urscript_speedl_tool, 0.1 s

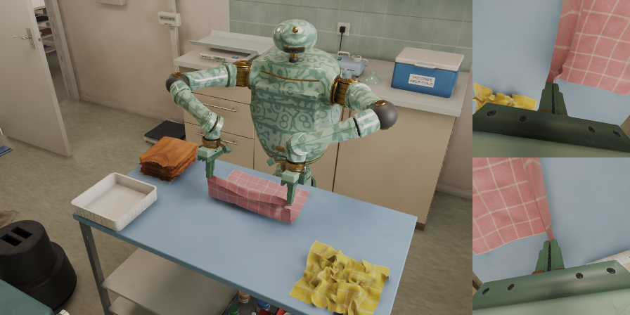R -118 893 1329, -8 99 -15, -49 -17 -86, 2. L 176 893 1163, -9 99 -14, 47 17 86, 2. Base. Camera 1001, -1 52 85, 100 2 0

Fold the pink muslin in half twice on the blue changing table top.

speedl(in_tool([0.000, -0.147, -0.036, -0.02, -0.07, -0.01]), a=5) # right
rq_move(248) # right
speedl(in_tool([-0.003, 0.153, -0.041, 0.00, 0.00, 0.00]), a=5) # left
rq_move(250) # left
set_base([0.000, 0.000, 0.00])
